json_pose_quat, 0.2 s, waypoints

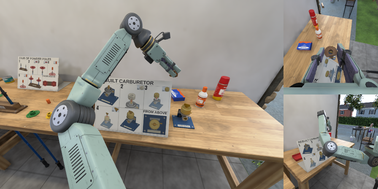R 742 -100 342, 15 -72 -67, -98 -20 0, 37. Base. Head 4 32. Camera 245 6 513, 85 6 -53, 7 -100 0
{"arm": {"position": [0.742, -0.100, 0.342], "rotation": [0.255, 0.708, -0.579, 0.314], "gripper": 0.037}, "base": [0.000, 0.000, 0.000], "head": [0.070, 0.559]}

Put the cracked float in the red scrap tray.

{"arm": {"position": [0.743, -0.100, 0.341], "rotation": [0.256, 0.707, -0.579, 0.314], "gripper": 0.000}, "base": [0.013, 0.026, 0.000]}
